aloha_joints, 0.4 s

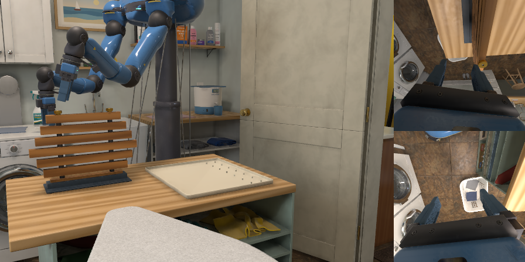R joints -22 28 77 0 -106 26, 562 -18 1016, 0 0 -100, 7 100 0, 94. L joints 21 39 84 13 -112 -45, 641 377 1160, 23 -13 -96, 51 86 0, 60. Torso joints 828. Base. Camera 1156 1673 1245, -66 -73 -16, -74 67 0
[0.358, 0.680, 1.467, 0.222, -1.962, -0.785, 0.64, -0.388, 0.495, 1.346, 0.002, -1.843, 0.459, 1.00, 0.828, 0.000, 0.000, 0.000]

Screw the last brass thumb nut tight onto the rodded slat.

[0.329, 0.523, 1.755, 0.222, -1.956, -0.476, 0.64, -0.388, 0.494, 1.347, 0.001, -1.843, 0.459, 1.00, 0.828, 0.000, 0.000, 0.000]
